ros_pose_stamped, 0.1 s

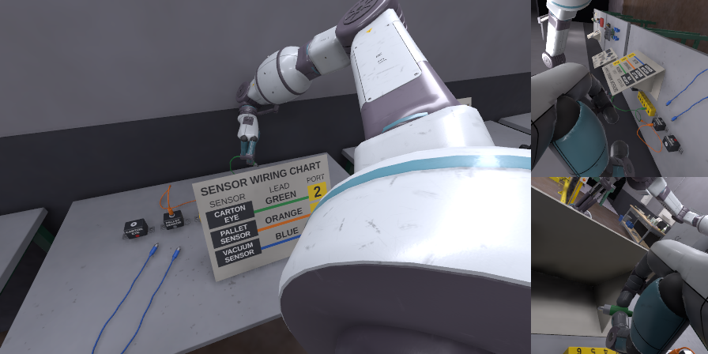R 482 -590 202, -11 31 -94, -38 86 33, 0, tips 26 41 133, 27 68 135, 9 55 79. L 665 148 371, 42 -64 -64, 80 60 -6, 15, tips 24 -33 133, 26 -83 135, 9 -54 93. Base. Head -61 39. Camera 133 -75 647, 38 -68 -63, -87 -48 0
right_pose: {position: {x: 0.4817, y: -0.5899, z: 0.2023}, orientation: {x: 0.203, y: -0.964, z: -0.167, w: 0.023}}
right_gripper: {position: 0.0003}
right_thumb: {thumb_x: 0.0256, thumb_y: 0.0413, thumb_z: 0.1326}
right_index: {index_x: 0.0273, index_y: 0.0684, index_z: 0.1353}
right_middle: {middle_x: 0.0090, middle_y: 0.0554, middle_z: 0.0790}
left_pose: {position: {x: 0.6653, y: 0.1476, z: 0.3712}, orientation: {x: 0.395, y: 0.816, z: -0.215, w: 0.363}}
left_gripper: {position: 0.0150}
left_thumb: {thumb_x: 0.0240, thumb_y: -0.0334, thumb_z: 0.1330}
left_index: {index_x: 0.0256, index_y: -0.0832, index_z: 0.1351}
left_middle: {middle_x: 0.0087, middle_y: -0.0544, middle_z: 0.0926}
base: {forward: 0.0000, left: 0.0000, turn_left: 0.000}
head: {pan: -1.065, tilt: 0.684}

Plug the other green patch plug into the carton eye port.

right_pose: {position: {x: 0.5123, y: -0.5535, z: 0.2092}, orientation: {x: 0.220, y: -0.947, z: -0.224, w: -0.062}}
right_gripper: {position: 0.0000}
right_thumb: {thumb_x: 0.0267, thumb_y: 0.0501, thumb_z: 0.1287}
right_index: {index_x: 0.0285, index_y: 0.0606, index_z: 0.1315}
right_middle: {middle_x: 0.0090, middle_y: 0.0555, middle_z: 0.0795}
left_pose: {position: {x: 0.6652, y: 0.1482, z: 0.3714}, orientation: {x: 0.395, y: 0.816, z: -0.215, w: 0.363}}
left_gripper: {position: 0.0152}
left_thumb: {thumb_x: 0.0242, thumb_y: -0.0327, thumb_z: 0.1331}
left_index: {index_x: 0.0256, index_y: -0.0827, index_z: 0.1353}
left_middle: {middle_x: 0.0087, middle_y: -0.0545, middle_z: 0.0926}
base: {forward: 0.0001, left: 0.0000, turn_left: 0.000}
